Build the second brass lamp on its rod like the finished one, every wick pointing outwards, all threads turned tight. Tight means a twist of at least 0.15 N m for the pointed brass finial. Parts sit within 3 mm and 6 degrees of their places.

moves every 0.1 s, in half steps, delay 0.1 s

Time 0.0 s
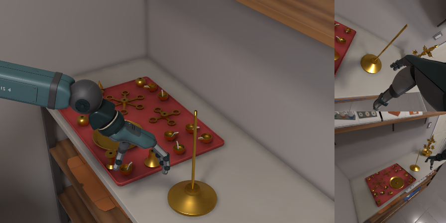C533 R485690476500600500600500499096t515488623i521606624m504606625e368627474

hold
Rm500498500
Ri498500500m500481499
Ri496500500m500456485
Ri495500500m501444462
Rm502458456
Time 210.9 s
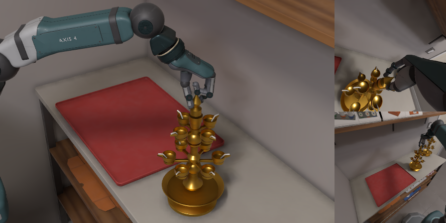C533 R518654493500600500600500495002t503534625i527557625m507544570e405628495

Ri494490495
Rt513512496i494489495
Rt513514496
Ri497488496
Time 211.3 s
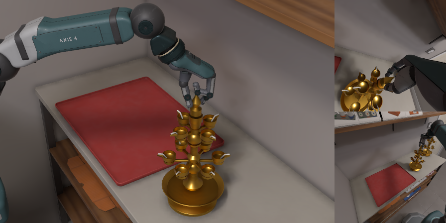C533 R519654493500600500600500495007t508531625i521560625m507544570e405628495

hold
Rt505499499i497502500
Rt504496499i498505500
Rt502496500i498506500
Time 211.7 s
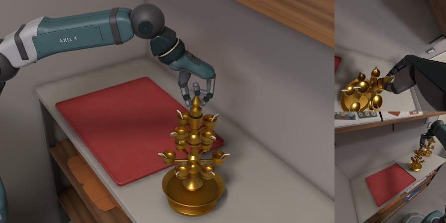C533 R519654493500600500600500495009t514529625i517562625m507544570e405628495

Rt497498500i503504500
Rt489501500i509500500
R500502500t485505500i514495500
Rt486507500i513493500
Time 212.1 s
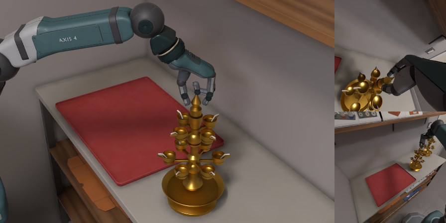C533 R519654494500600500600500495015t512526625i519567626m507544570e405628495

Rt494509500i505492499
Rt504512499i498489498
Rt511514498i493486496
Rt513510499
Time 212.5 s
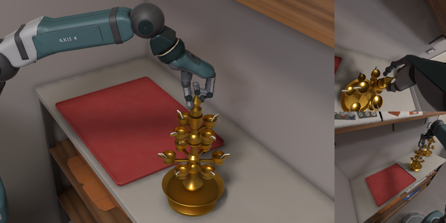C533 R518654494500600500600500495002t501534625i529558625m507544570e405628495

Ri494491497
Rt512509498i494491496
Rt512510498i494491496
Rt513511496i494490495
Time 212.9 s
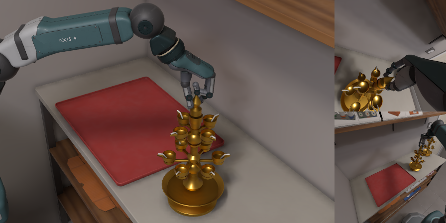C533 R518654493500600500600500495003t504533625i526558626m507544570e405628495

Rt513512496i494490495
Rt513513495i495489495
Ri496488495
Rt510515495i498488496
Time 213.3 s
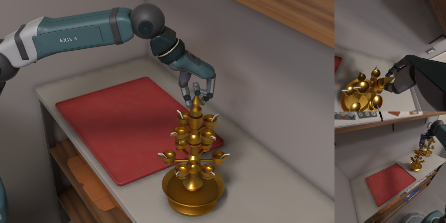C533 R519654494500600500600500495007t510530625i519561625m507544570e405628495

Rt504500500i497502501
Rt503497500i499505501
Rt502495500i499506500
Rt499497499i501504499
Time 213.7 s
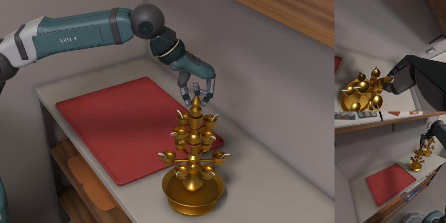C533 R518654494500600500600500495011t515528625i515564626m507544570e405628495

Rt492499500i507501500
Rt486504500i513497500
Rt485507500i514493500
Rt491508500i509492500
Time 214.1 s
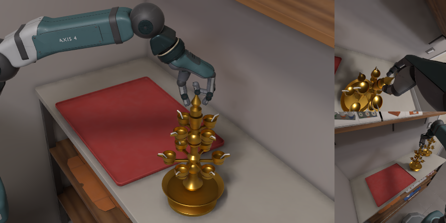C533 R519654494500600500600500495014t509526625i522566626m507544570e405628495

Rt500510499i500490498
Rt508513499i494487497
Rt511514498i492486495
Rt512509499i494491497
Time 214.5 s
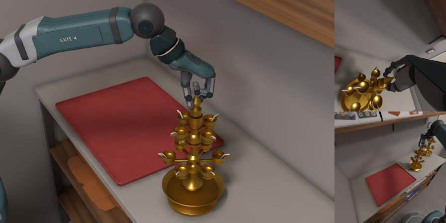C533 R518654494500600500600500495001t502534624i528556625m507544570e405628495

Rt512509499
Rt513509498i495491496
Rt513511497i495491495
R500500500t513512496i494490495
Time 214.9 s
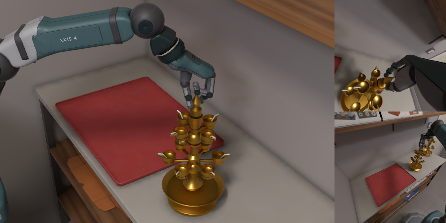C533 R518654494500600500600500495003t504533625i525558626m507544570e405628495

Rt513513496
Rt512514495i495488495
Ri497487496
Rt509515495
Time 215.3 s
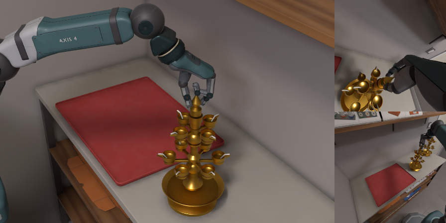C533 R519654493500600500600500495007t511530625i519561625m507544570e405628495

Rt503499499i498503500
Rt502495500i499506500
Rt500496500
Rt495498500i505503500
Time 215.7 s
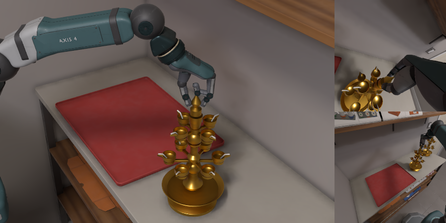C533 R519654494500600500600500495011t516527624i515564625m507544570e405628495

Rt488502500i511499500
Rt485506500i514495500
Rt488508500i511493500
Rt497509500i504491499
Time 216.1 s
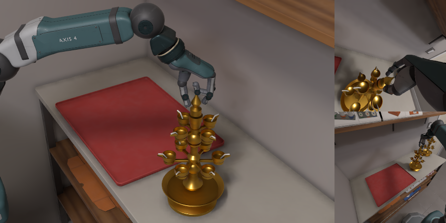C533 R519654494500600500600500495012t506527625i525565626m507544570e405628495

Rt505512499i496488497
Rt511514498i493486496
Rt513509499i494490497
hold
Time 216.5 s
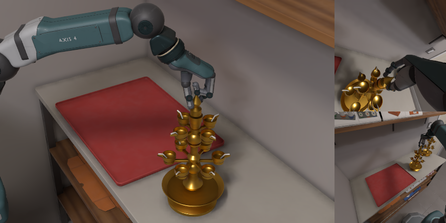C533 R518654493500600500600500495000t502535625i528557625m507544570e405628495

Rt512509498i494491496
Rt512510497
Rt513511496i494490495
R500500500t513512496i494489495
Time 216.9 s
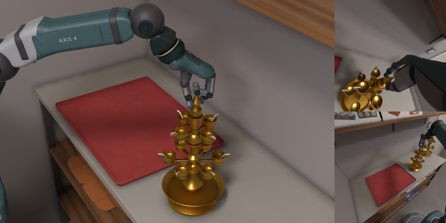C533 R518654493500600500600500495004t505532625i525558625m507544570e405628495

Ri494489495
Rt511514496
hold
Rt505500499i498502500
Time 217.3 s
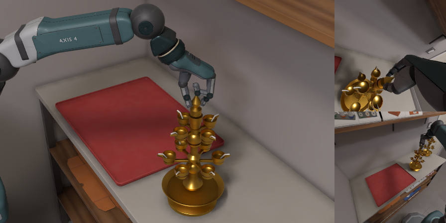C533 R519654494500600500600500495008t512530625i518561625m507544570e405628495

Rt504497499i498505500
Rt502496499i498506500
Rt498497500i502504500
Rt490500500i508501500
